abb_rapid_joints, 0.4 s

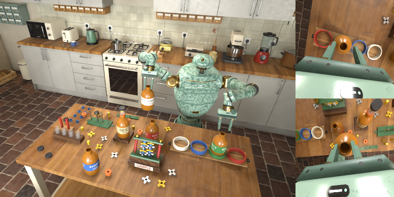R joints 43 128 1 109 158 -106 -122, 376 -449 393, 38 -8 -92, -18 -98 2, 37. L joints 122 16 -92 74 -120 98 16, 647 49 247, 38 -9 -92, -24 -97 0, 54. Torso joints 220. Base. Camera 1629 -476 1106, -84 2 -54, 1 100 2
T_ROB_R: MoveAbsJ [43.2,128.3,0.9,109.4,157.7,-105.7,-121.6], vmax, fine, tool0;
T_ROB_R: g_MoveTo 36.6;
T_ROB_L: MoveAbsJ [122.0,15.7,-92.3,73.9,-119.6,97.5,15.6], vmax, fine, tool0;
T_ROB_L: g_MoveTo 53.6;
Set_torso [220.3];
Set_base [0.0,0.0,0.0];

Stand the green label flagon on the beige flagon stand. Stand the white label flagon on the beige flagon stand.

T_ROB_R: MoveAbsJ [33.6,130.6,12.3,106.7,162.1,-103.4,-126.7], vmax, fine, tool0;
T_ROB_R: g_MoveTo 0.2;
T_ROB_L: MoveAbsJ [121.9,15.9,-92.3,74.2,-119.6,97.4,15.9], vmax, fine, tool0;
Set_base [0.1,0.1,0.0];
